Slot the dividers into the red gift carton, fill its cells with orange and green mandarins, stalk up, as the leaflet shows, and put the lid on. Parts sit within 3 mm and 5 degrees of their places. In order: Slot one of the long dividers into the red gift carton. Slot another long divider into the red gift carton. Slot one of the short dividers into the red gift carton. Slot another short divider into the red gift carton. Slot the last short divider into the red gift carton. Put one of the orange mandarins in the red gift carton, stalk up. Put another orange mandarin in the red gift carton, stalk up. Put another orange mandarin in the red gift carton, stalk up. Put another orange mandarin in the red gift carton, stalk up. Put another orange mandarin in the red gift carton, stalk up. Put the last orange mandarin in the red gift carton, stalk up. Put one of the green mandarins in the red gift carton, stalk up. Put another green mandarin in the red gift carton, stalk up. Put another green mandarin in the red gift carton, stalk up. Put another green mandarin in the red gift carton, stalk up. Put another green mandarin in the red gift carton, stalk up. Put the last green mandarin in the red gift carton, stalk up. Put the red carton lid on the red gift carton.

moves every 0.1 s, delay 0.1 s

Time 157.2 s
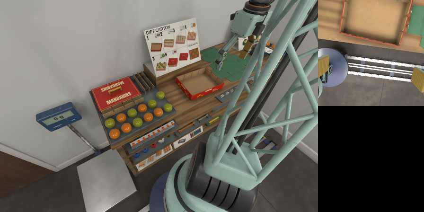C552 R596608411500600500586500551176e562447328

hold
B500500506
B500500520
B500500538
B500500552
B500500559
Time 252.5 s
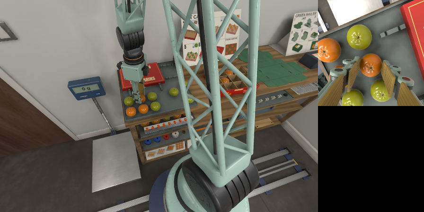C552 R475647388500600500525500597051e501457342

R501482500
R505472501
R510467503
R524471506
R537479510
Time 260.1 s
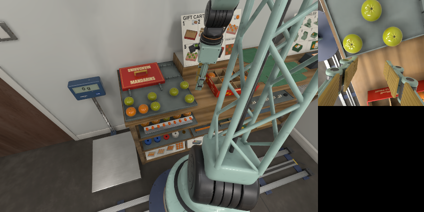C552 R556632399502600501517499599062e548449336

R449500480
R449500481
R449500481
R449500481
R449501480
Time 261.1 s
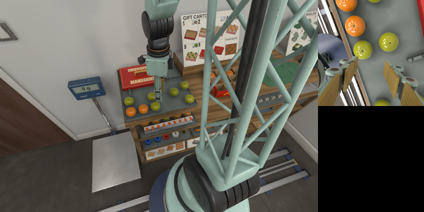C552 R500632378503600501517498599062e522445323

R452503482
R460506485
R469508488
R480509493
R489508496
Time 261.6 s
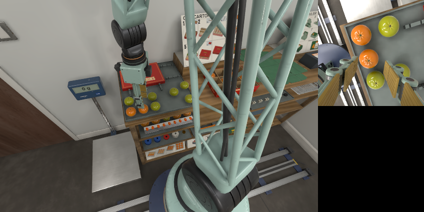C552 R479635370502600501516499599062e510446321

R496505499
hold
hold
R499507501
R498514501
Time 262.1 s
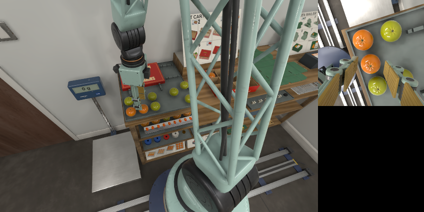C552 R477637370500600500516500599062e508447323

R499519501
R500520500
R500517500
R499510500
R500504500
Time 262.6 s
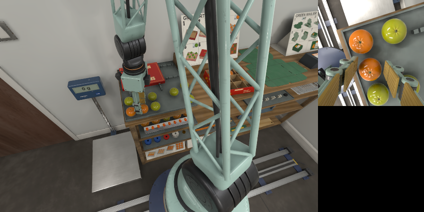C552 R477646370500600499516501599062e502452332

hold
hold
hold
R500500500500500500488
hold
hold
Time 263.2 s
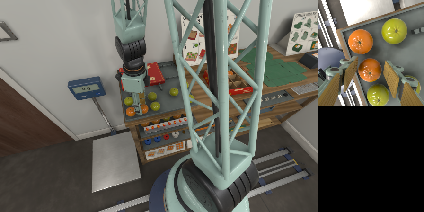C552 R477647370500600500516500599062e501453333

hold
hold
R500500500500500500497
hold
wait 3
R500492500
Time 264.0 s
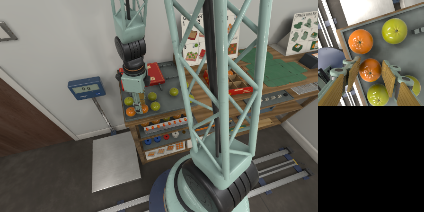C552 R477647370500600500516500599051e501453333

R501482500
R505471501500501500500
R510467504500503500500
R523471507500507500500
R535480511500511499500
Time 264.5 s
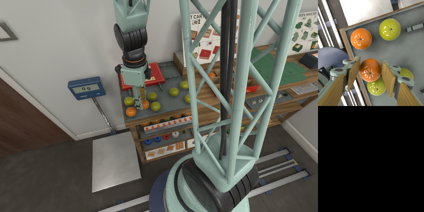C552 R479636370500600500518500598051e510447323

R539490514500515499500
R538495513500518499500
R537499512500519498500
R537500511500519498500
R536501511500519498500
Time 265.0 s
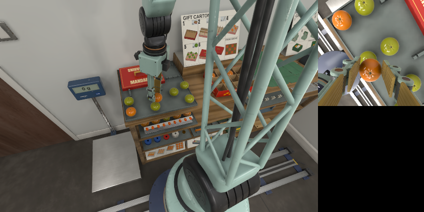C552 R499629377498600500545501589051e523444320

R537500511500519497500
R536500512500519497500
R536501512501519497500
R536501512501519497500
R536501511500519497500
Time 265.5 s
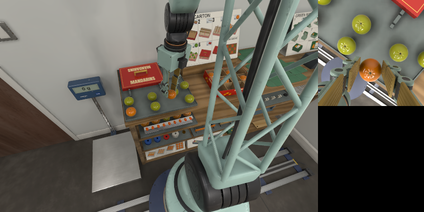C552 R518629383498600500574502567051e531444323

R536501511500519497500
R536501512500519497500
R536500512500519497500
R537500512500519498500
R536500511501518498500
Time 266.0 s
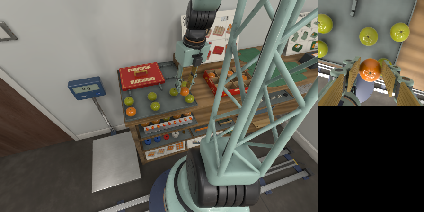C552 R538629390498600499593502536051e540445327

R536501512501518497500
R536501512500519497500
R536501512500519497500
R536500512500519498500
R536501511500519498500
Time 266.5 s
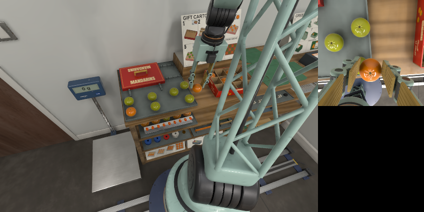C552 R557629396498600500600502501051e549447331

R537501512500519498500
R536501512500519498500
R536500512500519497500
R537501512500518497500
R540502513500517498500
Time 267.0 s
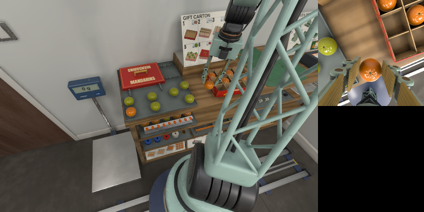C552 R577629402498600500594502466051e558449336

R543503514500516498500
R539504513500512498500
R532506511500506498500
R522507507501502498500
R512508504
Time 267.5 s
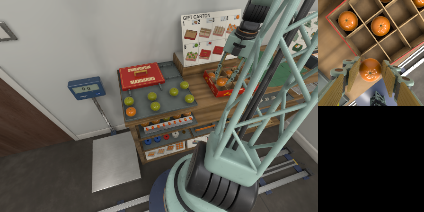C552 R598631409498600499583501444051e570454342

hold
R501502501500500498500
hold
R500500500
R500501499
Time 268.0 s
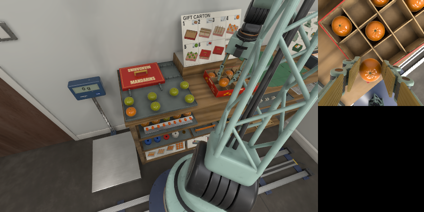C552 R601633410500600500583500444051e571455344

R500507499
R500514500
R500519500
R500520500
R500516499
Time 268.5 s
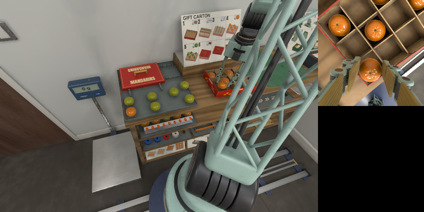C552 R601638410500600500583500444051e573458348

R500510499
R500504500
hold
hold
hold
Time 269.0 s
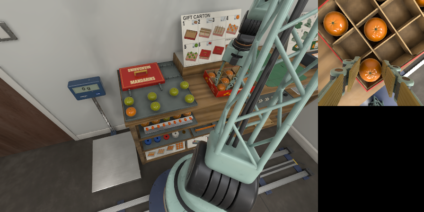C552 R601644410500600500583500444051e574460352

R500500500500500500507
hold
hold
hold
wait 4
R500492500
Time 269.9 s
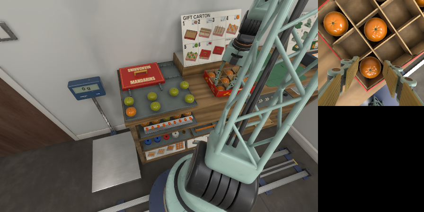C552 R601644410500600500583500444059e574460351

R498483499
R489477496
R478478493500499500500
R465483489500498500500
R455489484500497500500
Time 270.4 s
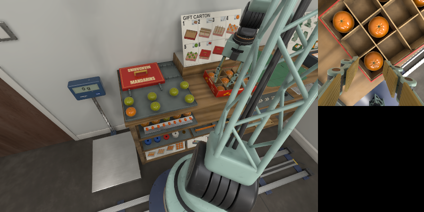C552 R596635408501600500583500444058e569455344

R450495483499496501500
R448498482499495502500
R448501483499494502500
R448500482499494502500
R448501483499495502500
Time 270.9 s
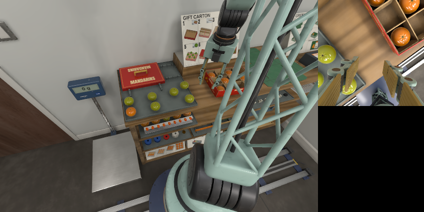C552 R569632400502600501587498451058e553449335

R449501482499495503500
R448501482499494503500
R448500482499494503500
R448500483499495503500
R449500482499495503500
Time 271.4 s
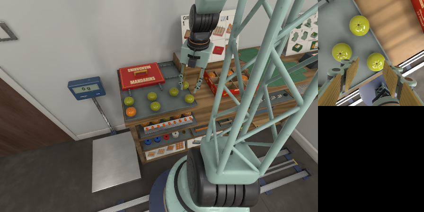C552 R541632390503600501592497460058e539446329

R448501482499494504500
R448501482499494504500
R448501482499495504500
R448500482498495504500
R448500483498494503500
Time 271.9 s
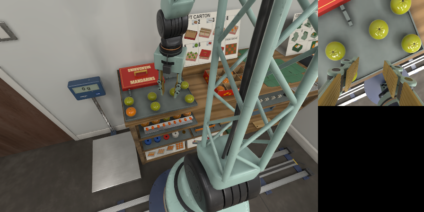C552 R513632381503600502595497469058e526445323

R448501483498494503500
R447501482498494504500
R448501482498495504500
R449502482498496504500
R452504483498496504500
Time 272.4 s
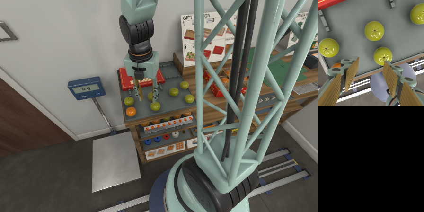C552 R484632371503600501598497479058e513445319

R460506486
R468508490
R480509493
R489509496
hold
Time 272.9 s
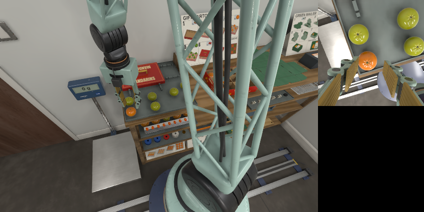C552 R465635365502600501599498483058e501448320

hold
R500500500
hold
hold
hold
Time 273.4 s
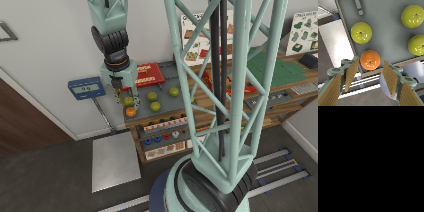C552 R464636364500600500599500483059e501448321

R499507500500500500503
R499514500
R499519501
R500520500
R499516500
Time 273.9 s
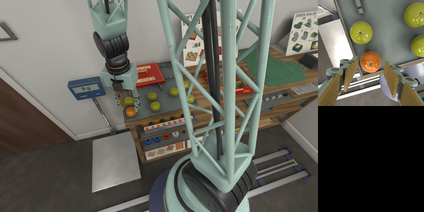C552 R463642364500600499599500483061e497451326

R500510500
R500504500
hold
hold
hold
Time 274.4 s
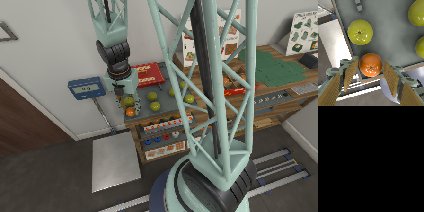C552 R463647364500600500599500483061e493453330

R500500500500500500488
hold
hold
hold
hold
hold
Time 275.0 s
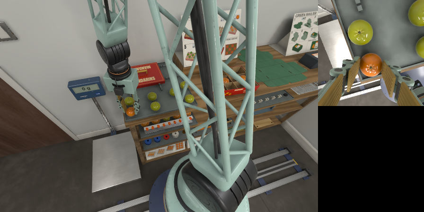C552 R463647364500600500599500483052e493453329

hold
R500501500500500500497
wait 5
R500492500
R501483500
R504472501
R510467503
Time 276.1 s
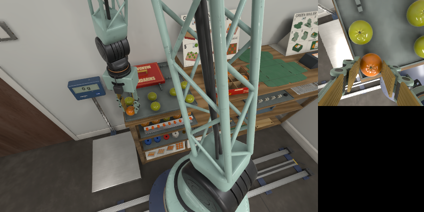C552 R463643364500600500599500483051e496451327

R523470507
R537479511
R546489514
R551495515
R552499516501500498500
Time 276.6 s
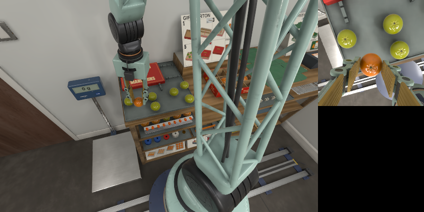C552 R478630369498600499599502483051e513445317

R553500516
R554500515
R553501516
R553500515
R553500515
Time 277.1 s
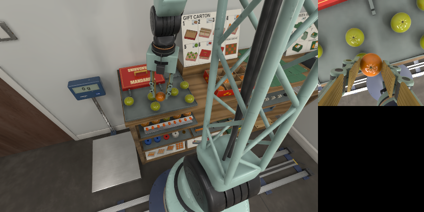C552 R507629377497600499599503483051e527443320

R554500515
R553501516
R554501516
R554501515
R553501515
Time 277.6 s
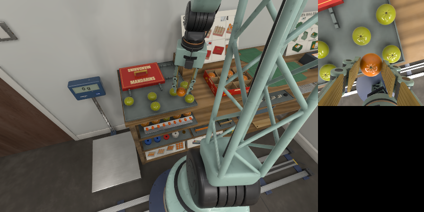C552 R536629386496600500599503483051e540444324

R553500515
R554500515
R554501516
R553502516
R553501515
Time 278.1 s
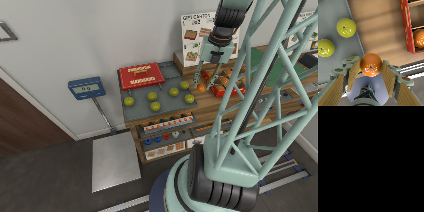C552 R565629394497600500599503483051e553447330

R554500515
R553500516
R553501516
R553501516
R553501515
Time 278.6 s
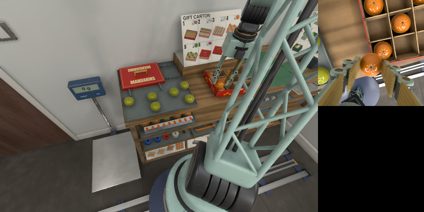C552 R593629403497600500599503483051e567451337

R553501515
R552502515
R550503515
R543505513
R533507510
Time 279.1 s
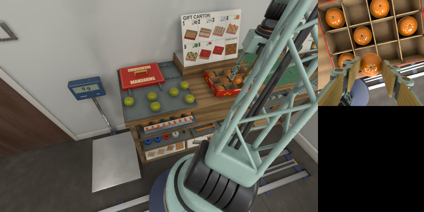C552 R621630411498600500599502483051e582458343

R521508506
R512507504
R505504502
hold
R500500500
